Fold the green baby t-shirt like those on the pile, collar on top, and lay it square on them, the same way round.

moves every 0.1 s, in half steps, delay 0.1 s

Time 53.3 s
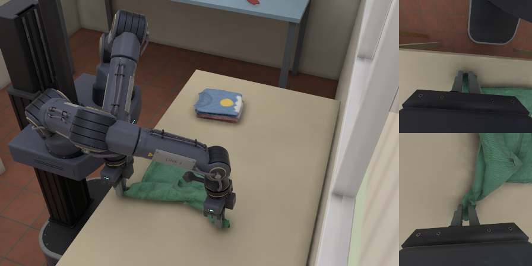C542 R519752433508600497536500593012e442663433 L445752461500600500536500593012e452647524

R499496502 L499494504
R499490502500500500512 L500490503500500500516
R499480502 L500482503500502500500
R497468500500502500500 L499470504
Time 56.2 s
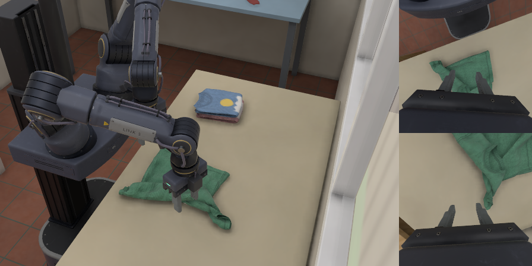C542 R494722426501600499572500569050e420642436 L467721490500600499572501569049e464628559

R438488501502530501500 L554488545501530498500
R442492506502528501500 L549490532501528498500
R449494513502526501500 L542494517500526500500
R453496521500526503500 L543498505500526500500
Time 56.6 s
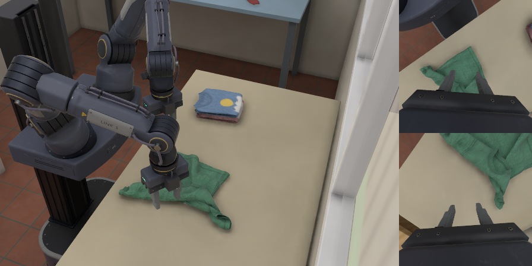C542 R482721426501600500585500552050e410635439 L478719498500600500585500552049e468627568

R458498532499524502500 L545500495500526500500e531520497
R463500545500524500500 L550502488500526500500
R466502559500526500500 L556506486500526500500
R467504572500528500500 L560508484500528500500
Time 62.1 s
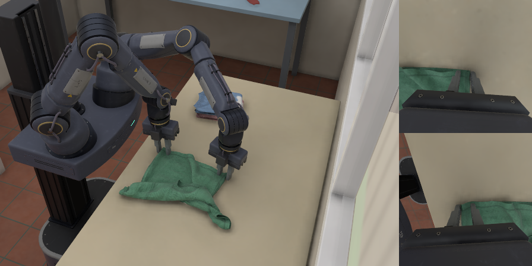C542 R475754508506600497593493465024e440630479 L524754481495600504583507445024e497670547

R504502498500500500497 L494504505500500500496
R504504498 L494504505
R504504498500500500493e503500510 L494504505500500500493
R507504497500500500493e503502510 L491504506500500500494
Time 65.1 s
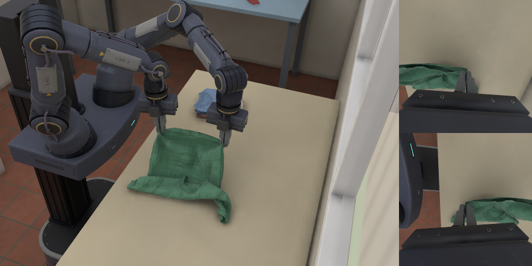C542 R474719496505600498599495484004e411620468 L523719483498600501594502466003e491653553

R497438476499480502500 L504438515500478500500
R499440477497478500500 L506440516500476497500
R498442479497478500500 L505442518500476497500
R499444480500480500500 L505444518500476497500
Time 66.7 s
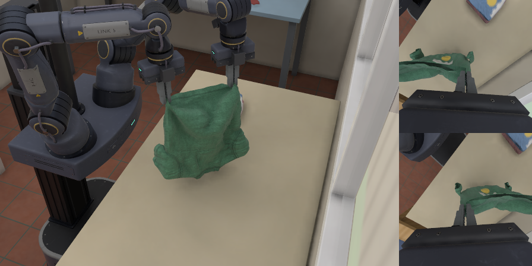C542 R481676476506600497587496549004e400620464 L527676498506600498592496539003e480637561

R526468477497474498500 L500468522497472498500
R529470476495474497500 L499470519496470495500
R532472479495474497500 L499470519496470495500
R532472479495474497500 L500472517495472497500
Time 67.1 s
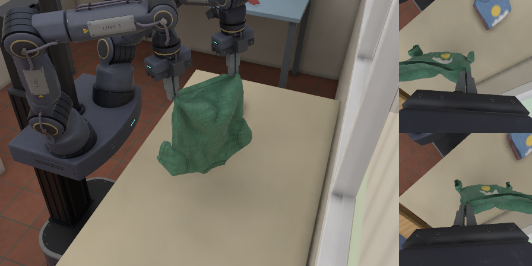C542 R487669470508600496576496565004e405620464 L528669501508600497582495557003e478635563

R534474480495476497500 L500476517495472497500
R534480482495478497500e533512491 L501480516495474497500
R532484486496480495500 L500482510495476497500
R532486486496480495500 L501484508495476497500
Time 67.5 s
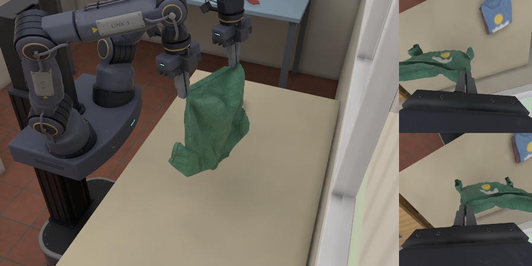C542 R494664466511599495563497578004e411622463 L528664505512599495569495573003e476632565

R534486487495480494500 L503486507495476494500
R535488488495482494500 L505490506495478494500
R535490488493482493500 L505490506493478493500
R535492488493484493500 L505490503493480493500
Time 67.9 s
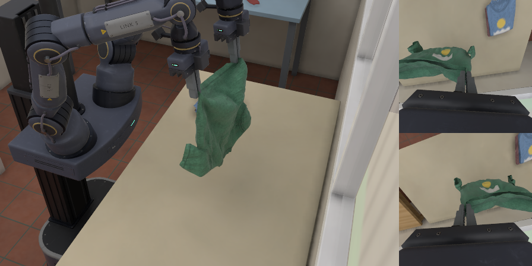C542 R502662463516599494551497586004e417624462 L529662506516599494555496583003e474631567

R534490487493484493500 L505490503493480493500
R530492489495486494500 L505492503493482495500
R527492490495488494500 L505492503493484495500
R522494493495490497500 L503494502495488497500
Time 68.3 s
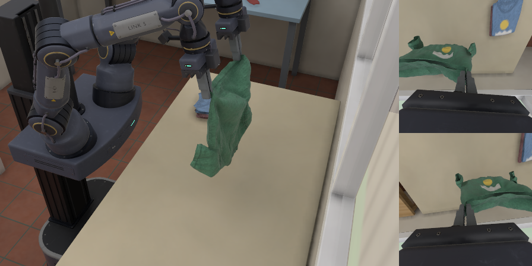C542 R509660460521597492541499591004e422625462 L531660506521597492542498591003e472629569

R515494496495494497500 L502496501495490497500
hold
R500498500
hold
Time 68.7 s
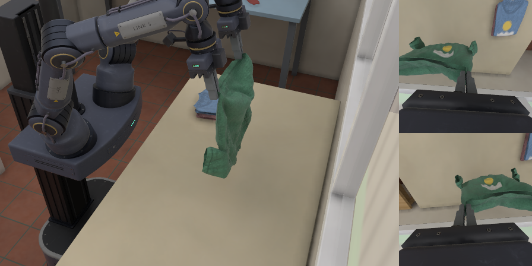C542 R513659459524597490536501593004e424626463 L531659506524597490536500593003e471628570

hold
R499498502
hold
L496498502
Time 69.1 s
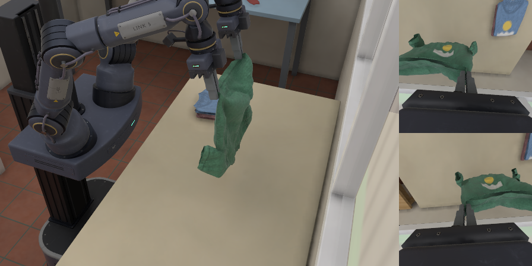C542 R513659458524597490536501593004e424626463 L531659506524597490536500593003e471628570

hold
hold
hold
R499498502500498500500
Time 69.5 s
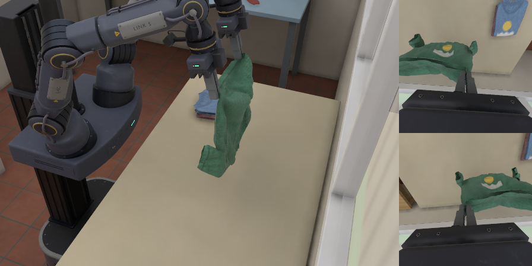C542 R513659458524597490536501593004e424626463 L531659506524597490536500593003e471628570

hold
hold
hold
hold
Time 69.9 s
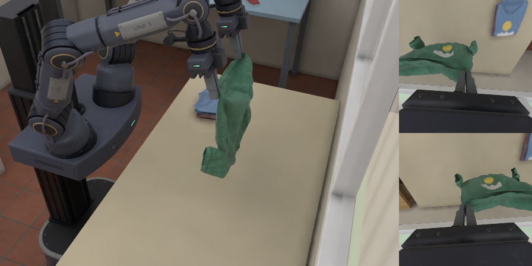C542 R513659458524597490536501593004e424626463 L531659506524597490536500593003e471628570

hold
hold
hold
hold
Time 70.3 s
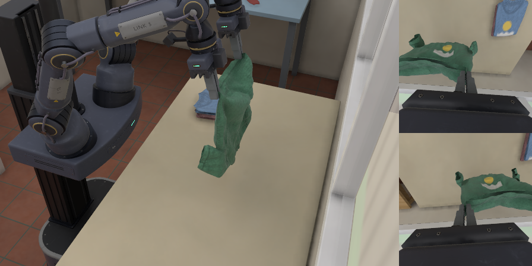C542 R513659458524597490536501593004e424626463 L531659506524597490536500593003e471628570

hold
hold
hold
hold
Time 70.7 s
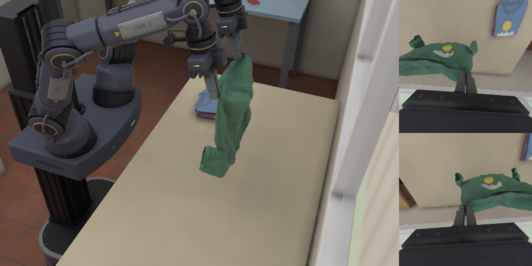C542 R513659458524597490536501593004e424626463 L531659506524597490536500593003e471628570

hold
R511500495499500494500 L512500496499500494500
R527500490497500490500 L527500490497500490500
R541502483493500485500 L543502484493500485500
R553502481494500481500 L553502481494498481500e517514493
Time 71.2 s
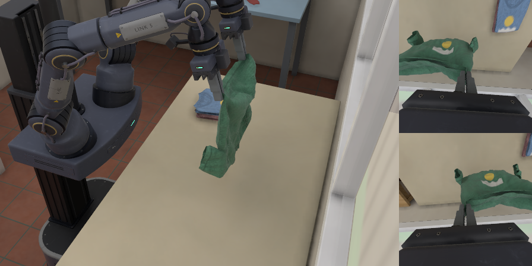C542 R517659457528595489536500593004e425627462 L535660505528595489536500593003e472629569

R558502480493500478500 L560500481492498477500e519514491
R564500474492500477500 L565500477490500476500
R567500474490500476500 L568502477490500476500
R567502474490500476500 L569502475490500476500
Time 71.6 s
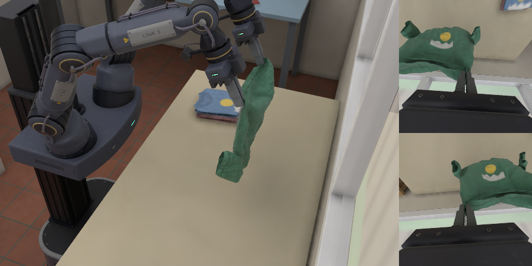C542 R530660452542589484536500593004e429629462 L548660500543589484536500593003e475632567

R564502474490500476500 L564502474492500477500
R560504476492500477500 L559502478492500477500
R551504480492500480500 L553504483492500480500
R543504484493500483500 L544506487493500483500
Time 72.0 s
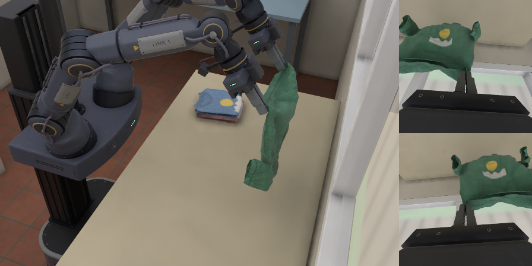C542 R544661446556580479536500593004e434632462 L562661495556580479536500593003e478635564

R530506489495500487500 L531508490495500487500
R519510494497500490500 L519510494
R507516497 L507516497
R499524502500500500500 L499524502
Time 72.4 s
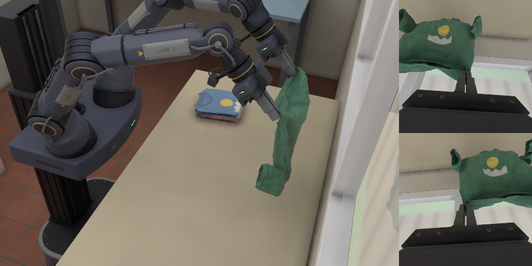C542 R550663444562574476536500593004e436633461 L569663492562575476536500593003e480637563

R493532503 L494534505
R489540505500500503500 L491540506500500503500
R488542504502500504500 L488542506
R487544505502500504500 L485542507502500504500
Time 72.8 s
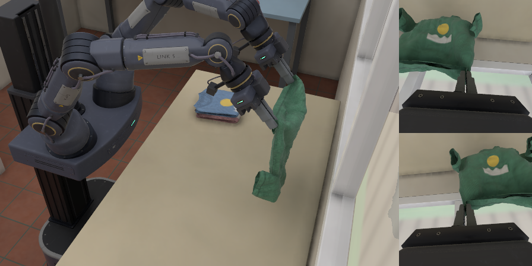C542 R549671444561575476536500593004e435633460 L568671493561575476536500593003e480636565

R479538509503500507500 L479538509503500507500
R469534513501500508500 L470534511503500510500
R457532516503500510500e480494491 L459532517503500510500
R446532521505500513500e475490490 L446532521504500512500
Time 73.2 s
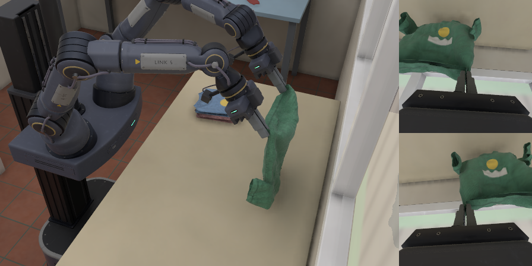C542 R544679446558579478536500593004e433632460 L563680495557579478536500593003e479634568

R437530524507500515500e470486494 L436530526506500516500
R432530528506500516500 L430530527507500517500
R426532529507500517500 L426532529507500517500
R425530530507500517500 L423530529507500517500
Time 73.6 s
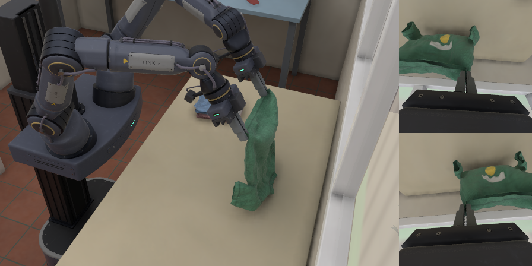C542 R531686451549585481536500593004e425629458 L550687500549585481536500593003e475630573

R426530529506500516500 L426530529506500516500
R429530528506500516500 L429530528506500516500
R433530526506500516500 L433530526506498516500
R436530526506500516500 L436528526507498515500
